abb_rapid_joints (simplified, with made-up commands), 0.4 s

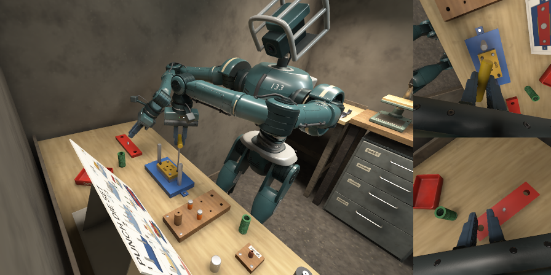R joints 75 65 -87 115 -139 76 84, 513 -340 100, 56 -27 -79, -44 -90 0, 18. L joints 98 2 -91 78 -82 91 135, 450 -67 189, 0 0 -100, 85 -52 1, 16. Torso joints 428. Base. Camera 832 463 594, -60 -62 -50, -76 64 11
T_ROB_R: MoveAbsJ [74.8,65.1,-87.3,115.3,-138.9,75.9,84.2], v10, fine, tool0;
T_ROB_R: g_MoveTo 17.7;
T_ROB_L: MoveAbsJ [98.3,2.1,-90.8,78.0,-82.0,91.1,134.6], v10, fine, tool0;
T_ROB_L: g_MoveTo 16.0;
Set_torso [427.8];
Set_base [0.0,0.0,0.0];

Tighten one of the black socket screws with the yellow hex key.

T_ROB_L: MoveAbsJ [97.3,1.7,-89.6,77.5,-83.1,92.4,95.9], v20, fine, tool0;
T_ROB_L: g_MoveTo 0.4;
